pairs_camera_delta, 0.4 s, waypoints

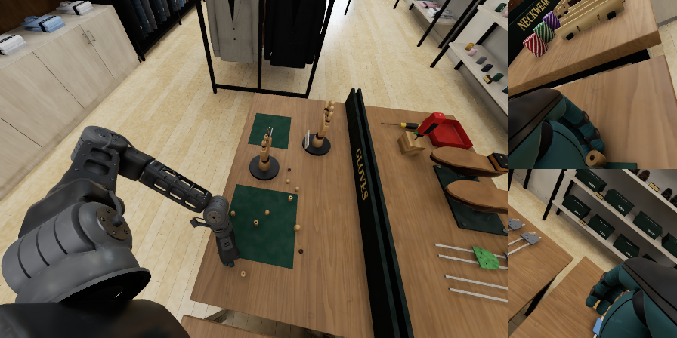R 484 455 175, 0 55 84, 100 6 -3, 56, tips 15 11 124, 24 82 125, 6 82 125, -10 41 66. L -98 322 705, 0 53 85, -33 -80 50, 16, tips 15 -29 125, 24 -60 125, 6 -60 125, -10 -40 66. Base. Head 53 56. Camera 1522, 0 -56 -83

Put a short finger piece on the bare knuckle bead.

R: position x=+0 y=+0 z=+0 grip=+1 thumb thumb_x=+0 thumb_y=+0 thumb_z=+0 ring ring_x=+0 ring_y=+0 ring_z=+0 | L: position x=+0 y=+0 z=+0 grip=-16 thumb thumb_x=+0 thumb_y=-5 thumb_z=-1 index index_x=-1 index_y=+4 index_z=-1 middle middle_x=+0 middle_y=+4 middle_z=-1 ring ring_x=+0 ring_y=+0 ring_z=+0
